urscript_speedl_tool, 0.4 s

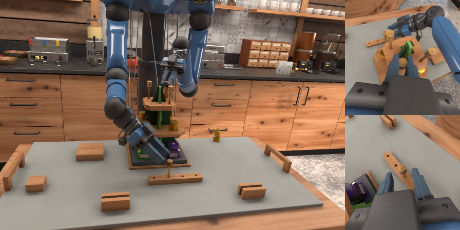R -2 431 782, 75 62 -23, -30 0 -95, 42. L -5 238 1014, -23 63 -75, -95 0 30, 17. Base. Camera 541, 3 34 94, 100 -8 0

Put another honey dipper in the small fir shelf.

speedl(in_tool([0.002, 0.001, 0.073, 0.00, 0.00, 0.00]), a=5) # right
rq_move(140) # right
speedl(in_tool([-0.001, -0.002, -0.001, 0.00, 0.00, 0.00]), a=5) # left
rq_move(143) # left
set_base([0.000, 0.000, 0.000])
